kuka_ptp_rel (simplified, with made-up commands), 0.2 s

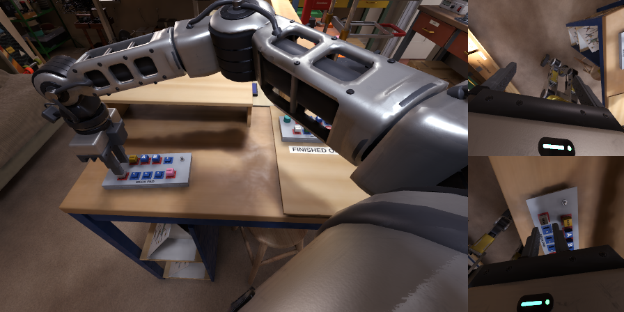R joints 93 5 -105 67 -81 78 3, 504 9 68, 0 0 -100, 85 -53 0, 26. L joints 154 77 -116 118 -60 115 -118, 290 341 315, 0 0 -100, 30 -96 0, 110. Torso joints 417. Base. Head -34 49. Camera 104 -44 438, 55 -37 -75, -56 -83 0

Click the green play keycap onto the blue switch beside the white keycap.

R: PTP_REL {A1 2.15, A2 8.59, A3 -0.72, A4 11.32, A5 -0.78, A6 -0.75, A7 7.51}
R: GRIP(30.7)
L: PTP_REL {A1 0.04, A2 0.13, A3 0.01, A4 0.03, A5 -0.03, A6 0.07, A7 -0.04}
